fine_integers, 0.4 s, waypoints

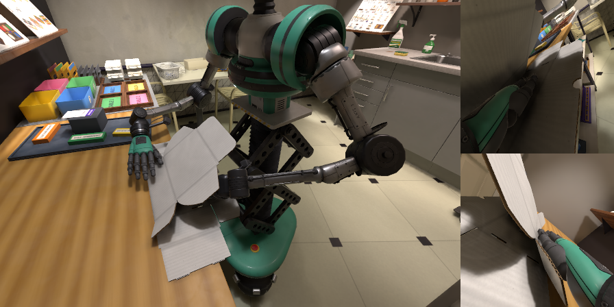R 459 -14 808, 8 37 -93, 16 91 37, 29, tips 53 104 74, 27 143 97, 5 153 102, -18 145 97, -40 123 85. L 360 145 778, 14 -29 -95, -51 80 -31, 30, tips 55 -104 75, 27 -143 98, 4 -154 102, -18 -144 98, -40 -123 85. Base. Camera 508 624 1291, -41 -71 -57, -87 50 0
45855,-1437,80828,2736,30295,5863,2913,5348,10423,7387,2678,14325,9713,471,15347,10169,-1752,14514,9683,-3988,12274,8525,36020,14457,77763,-8373,29321,-4887,2969,5527,-10353,7466,2653,-14282,9755,448,-15363,10156,-1770,-14446,9763,-3983,-12301,8531,0,0,0

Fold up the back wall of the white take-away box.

45471,-1342,80012,2299,30095,5605,3795,6816,9553,7610,2688,14317,9690,456,15296,10219,-1748,14503,9695,-4003,12250,8559,35589,14884,76181,-8676,29918,-3849,1479,5564,-10296,7510,2562,-14111,9947,-52,-13271,11947,-1750,-13291,10842,-3976,-12298,8535,22,-7,1
